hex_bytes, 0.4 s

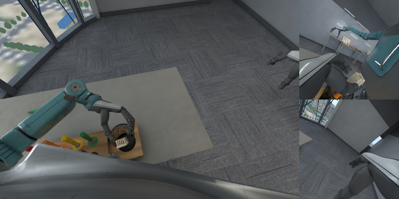R 493 398 351, 0 99 14, 1 -14 99, 96, tips 15 -9 124, 21 103 125, 4 102 125. L -97 442 126, 33 27 -91, -94 3 -33, 42, tips 15 -18 124, 21 -75 125, 4 -75 125. Base. Head 10 60. Camera 616, 0 86 51, 100 0 0

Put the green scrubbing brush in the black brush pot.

80080080080080080000080080080080080080080080080079596663D8E362D6167A68008218008007D38008007D3800800800800800800
